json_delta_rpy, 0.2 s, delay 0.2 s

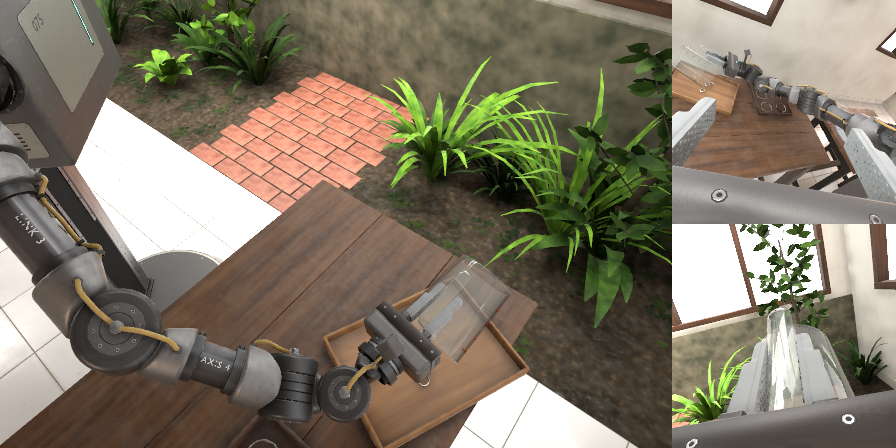R 736 -460 191, 81 57 15, 58 -82 0, 22. L 387 51 566, 19 -94 -29, -92 -28 29, 110. Camera 555 -786 768, 3 65 -76, 100 -8 -3

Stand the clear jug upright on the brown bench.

{"right": {"position": {"x": 0.3, "y": 1.3, "z": 10.0}, "rotation": {"roll": -2.4, "pitch": 3.6, "yaw": -0.1}, "grip": 0.00}}
